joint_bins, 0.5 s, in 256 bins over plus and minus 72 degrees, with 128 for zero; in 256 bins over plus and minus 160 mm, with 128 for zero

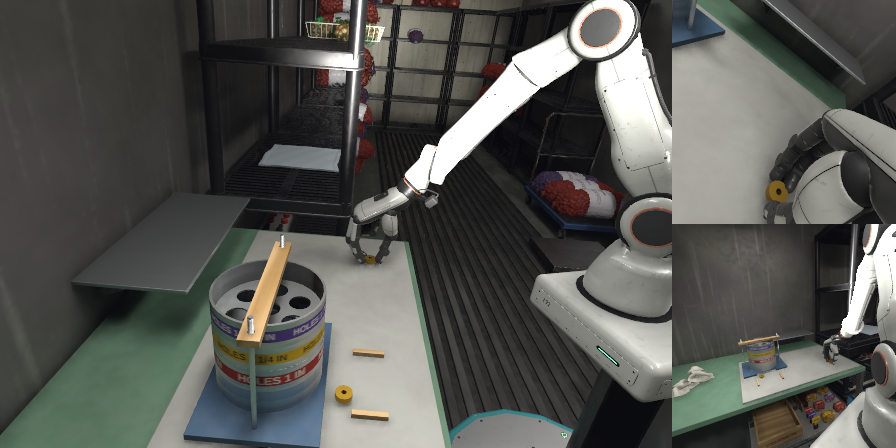R joints 51 24 121 74 23 -114, 479 -366 33, 0 0 -100, 96 -29 0, 20, tips 22 41 177, 33 85 178, 9 82 178, -14 57 92, -30 56 83. Torso joints 556. Base. Camera 817 531 571, -23 -87 -43, -97 23 6

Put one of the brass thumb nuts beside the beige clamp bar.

128 124 128 117 129 140 8 128 131 127 128 125 127 128 127 127 128 129 123 128 130 124 128 128 128 128
